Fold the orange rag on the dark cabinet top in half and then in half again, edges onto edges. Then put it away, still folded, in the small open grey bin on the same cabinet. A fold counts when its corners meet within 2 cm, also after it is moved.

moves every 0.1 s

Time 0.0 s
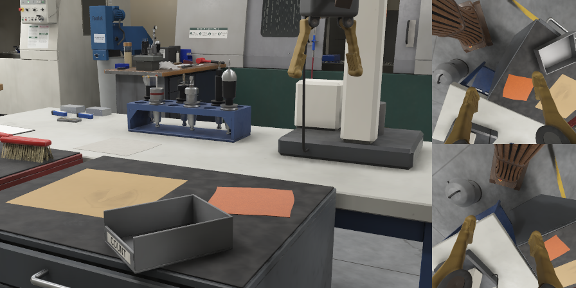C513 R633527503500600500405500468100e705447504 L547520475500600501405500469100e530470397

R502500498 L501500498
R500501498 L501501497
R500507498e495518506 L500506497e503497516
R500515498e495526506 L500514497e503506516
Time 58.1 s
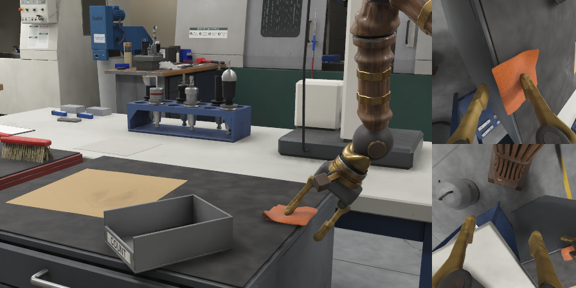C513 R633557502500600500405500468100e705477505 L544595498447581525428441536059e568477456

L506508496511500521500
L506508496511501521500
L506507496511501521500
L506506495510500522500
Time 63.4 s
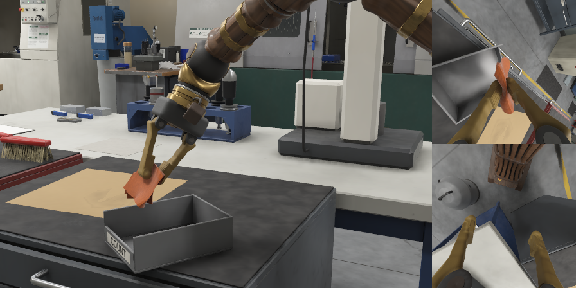C513 R633557503500600500405500468100e706478504 L473561461457587475425450457007e542479419

L499500496500498500500
hold
hold
hold
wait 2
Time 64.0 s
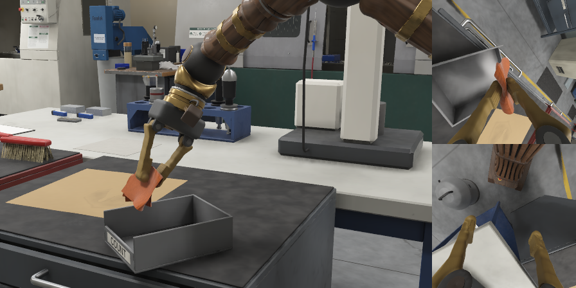C513 R633557503500600500405500468100e705478504 L472562461458587474425450456007e542480419

hold
hold
L499505497501500501500
L496513496
L495523495500500501500
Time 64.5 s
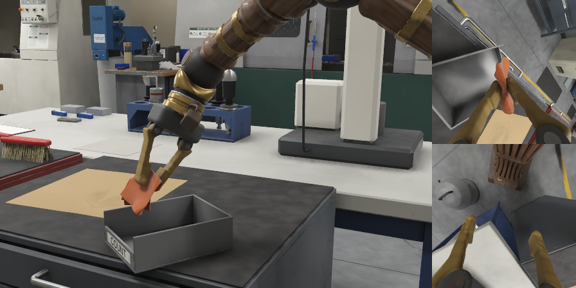C513 R633557503500600500405500468100e705478504 L471563461457587475425450456007e541481419

L496528496
L501531498
L506531501
L512529504e496521525
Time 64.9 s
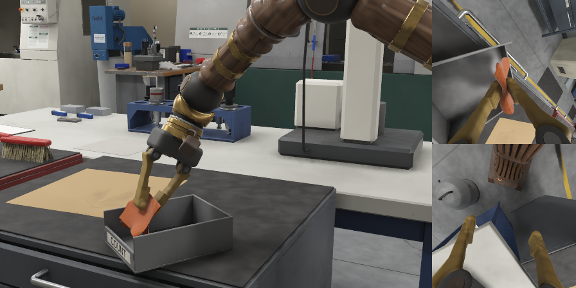C513 R633557503500600500405500468100e705478504 L471575461457586474426450456007e540485423

L517526508
L521523510
L522522511
L520518509
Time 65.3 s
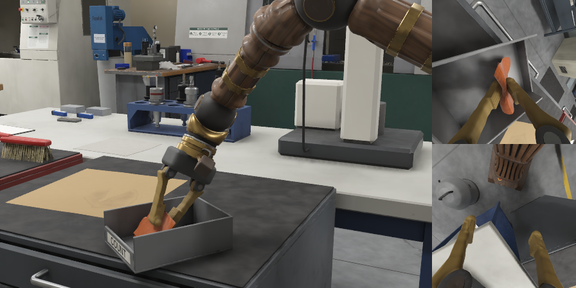C513 R633557503500600500405500468100e705478504 L477583464457586474426449456007e540487428

L516514507
L510508503
hold
hold
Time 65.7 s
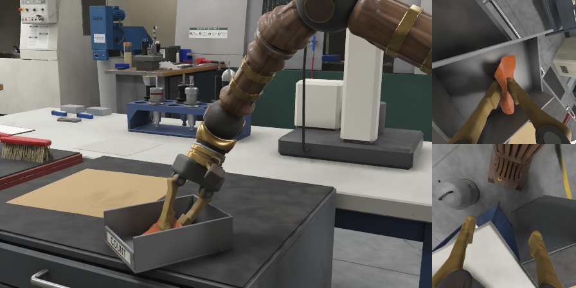C513 R633557503500600500405500468100e705478504 L480586466456586474426449456008e541488431

hold
hold
L501498498501500500509
hold
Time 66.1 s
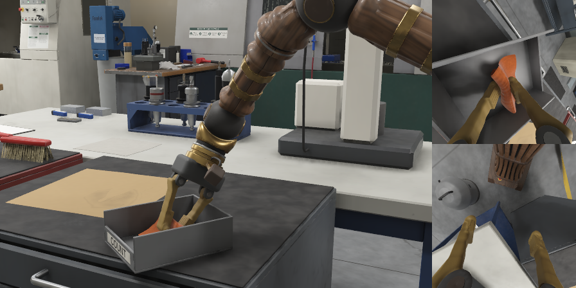C513 R633557503500600500405500468100e705478504 L480587466457586475426450456015e541488431

hold
hold
L502498498501500498511
L503498499505500492500
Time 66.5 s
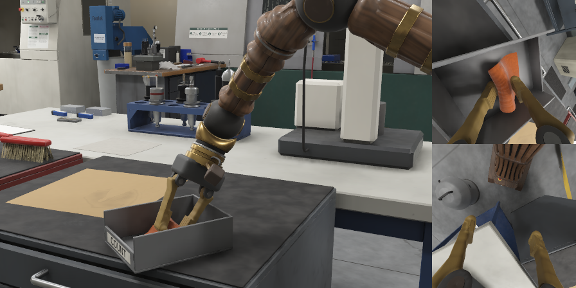C513 R633557503500600500405500468100e705478504 L481586466458587475425451455028e541488431

L505497500508500486513
L506496501511500483500
L508495501511500483508
L509493502511500483500
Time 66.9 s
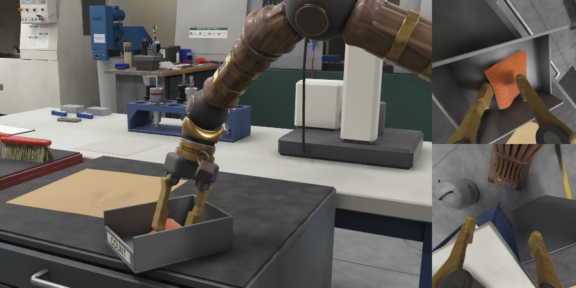C513 R633557503500600500405500468100e705478504 L482586467475596486418471451046e536490421

L509486501509500486500
L507476500506500489500e495510496
L506463498504500493500e499501498
L506449497503500495500e503494499
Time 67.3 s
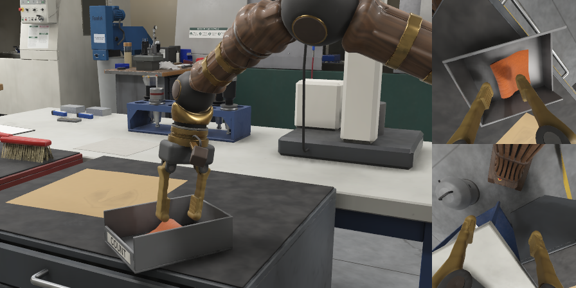C513 R633557503500600500405500468100e705477505 L484578468488599493415486449046e534492413

L507440495503500496528e506488499
L508435493502500496500e508485501
L509437492502500496538
L509445492502500496500
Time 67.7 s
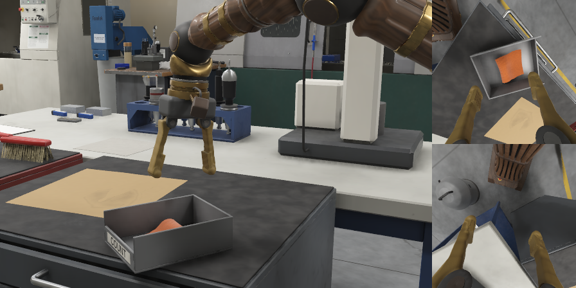C513 R633557503500600500405500468100e705477505 L487558467492600496414492449089e536486406

L508459492
L505476493
hold
L502496496
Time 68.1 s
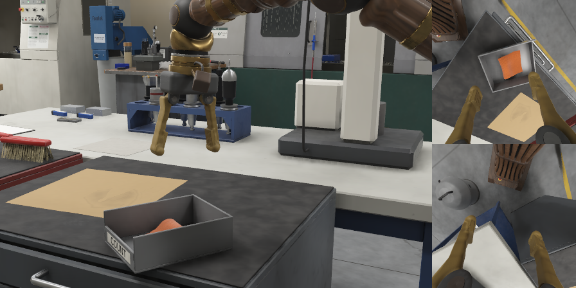C513 R633557503500600500405500468100e705477505 L488550466494600498414494449089e538483404

hold
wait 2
L500505498500500500471
L498512499500500499460
L496522499501500499460
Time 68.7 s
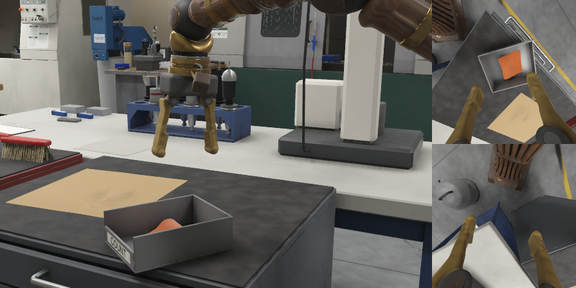C513 R633557503500600500405500468100e705477505 L488552467495600497414494449076e538483405

L494530500501499498460
L494538500501499498460
L495544500501500498470
L496547499502500498500e488530527
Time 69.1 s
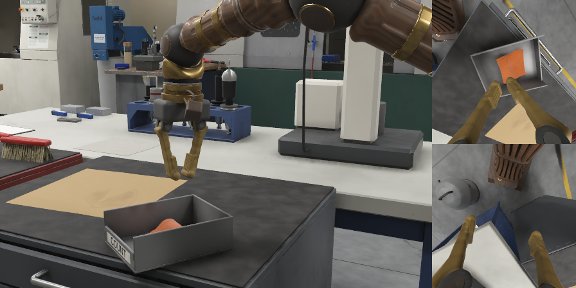C513 R633557503500600500405500468100e705477505 L486562468497600498414496449011e535489408

L497546498502500498500e489531525
L499540497
L500531497501500499500
L501518497
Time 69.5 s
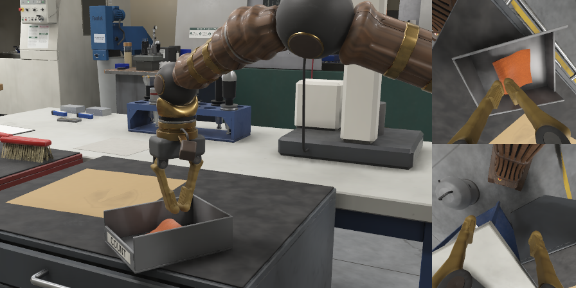C513 R633557503500600500405500468100e705478504 L484578468500600499414499449003e532496410

hold
hold
hold
hold
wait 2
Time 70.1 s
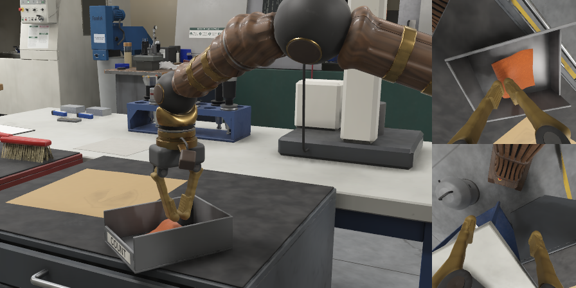C513 R633557503500600500405500468100e705478504 L484581469500600500414500449003e531497411

L502497497
hold
hold
L503503497
L504509498
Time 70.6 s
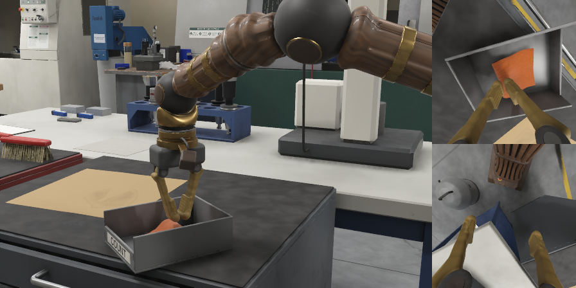C513 R633557503500600500405500468100e705478504 L484581469500600500414500449003e531497411

L505511498501499500500
L506509499
L508507500
L509505501
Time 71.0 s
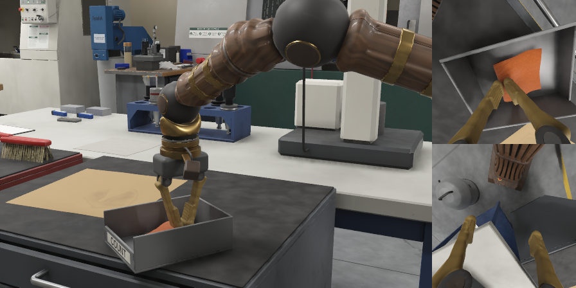C513 R633557503500600500405500468100e705478504 L486585470500600500414500449003e531499412

L510505502
L510505502
L509505501
L508506500
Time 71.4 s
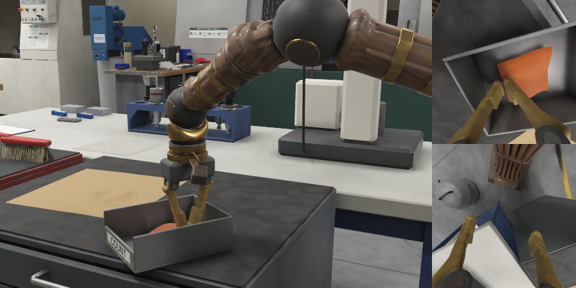C513 R633557503500600500405500468100e705478504 L488587471500600500414500449003e531498413

L505504499
L503503498
hold
L502498496
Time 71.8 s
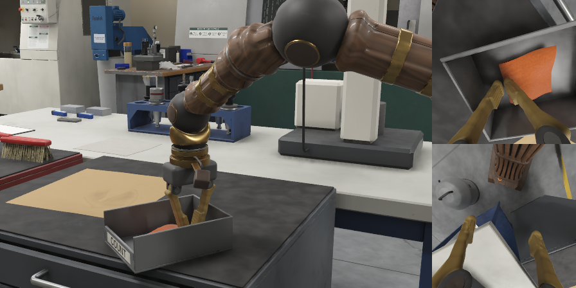C513 R633557503500600500405500468100e705478504 L489589472500600500414500449003e531499414

L501491496
L501483496
L501474496
L502470497
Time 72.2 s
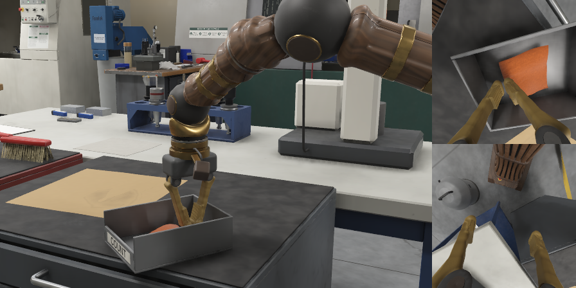C513 R633557503500600500405500468100e705478504 L489584472500600501414501449003e532497413

L502476497
hold
L501494496
hold
hold
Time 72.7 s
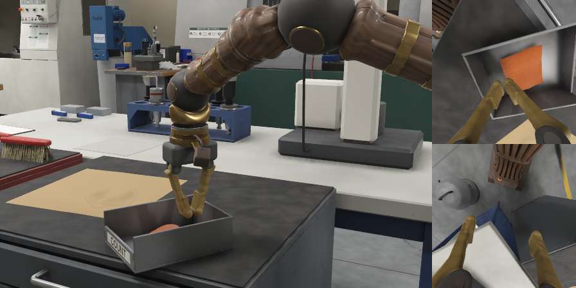C513 R633557503500600500405500468100e705478504 L489580472500600501414501449003e532495412

L502485496
L502472496499500501515e503497513
L503455496
L505444495499500501540
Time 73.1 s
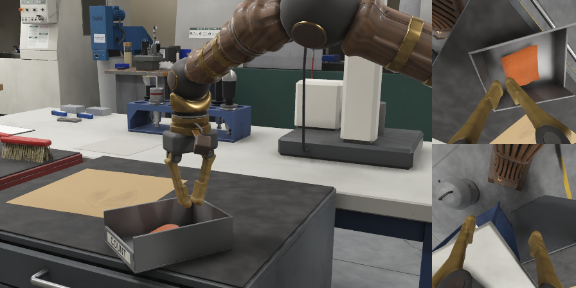C513 R633557503500600500405500468100e705478504 L490573472500600500414500449015e533492410

L507438493500500500540
L510438492500500500540
L510446492500500500536
L510458492499500500500
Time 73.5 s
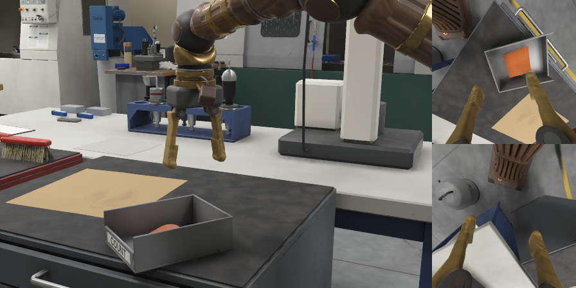C513 R633557503500600500405500468100e705478504 L492554471500600501414500449090e537484406

L507473494e503495516
hold
hold
L501499496500500500500
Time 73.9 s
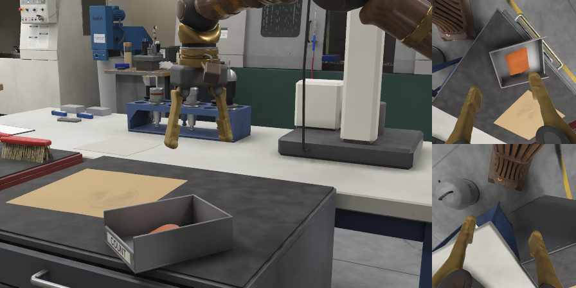C513 R633557503500600500405500468100e705477505 L493547470500600500414500449090e538482404

hold
hold
hold
hold
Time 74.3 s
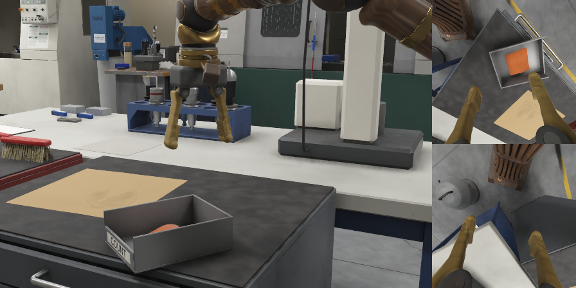C513 R633557503500600500405500468100e705477505 L493548470500600500414500449090e538482404

hold
hold
hold
hold
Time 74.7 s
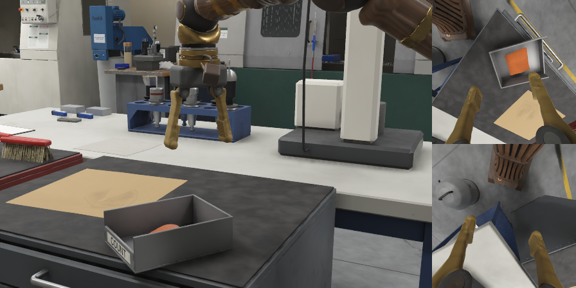C513 R633557503500600500405500468100e705477505 L493548470500600500414500449090e538482404

done
